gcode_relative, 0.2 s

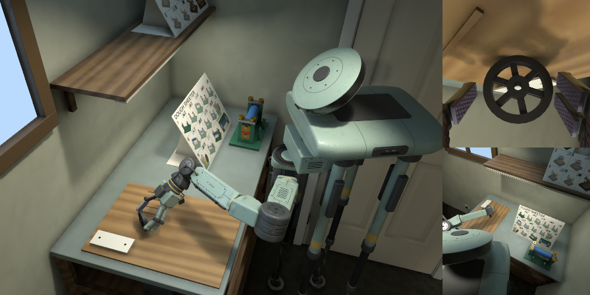R 772 95 58, 72 28 -64, -36 93 0, 92. Base. Camera 653 1026 1082, -13 -78 -61, -99 14 3

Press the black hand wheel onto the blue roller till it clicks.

G91 G1 X0.9 Y0.0 Z0.7 A-2.6 B7.8 C0.0 S92.4
